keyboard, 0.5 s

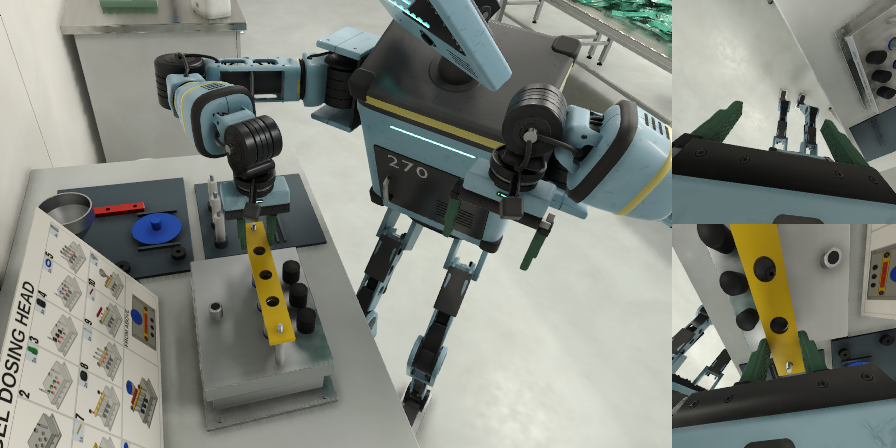R -92 637 677, 1 100 -2, -96 0 -29, 39. L 267 490 543, 1 100 1, -86 0 52, 110. Base. Camera 1612, 6 65 75, 100 -8 0

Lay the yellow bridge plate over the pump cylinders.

R> f1 z10
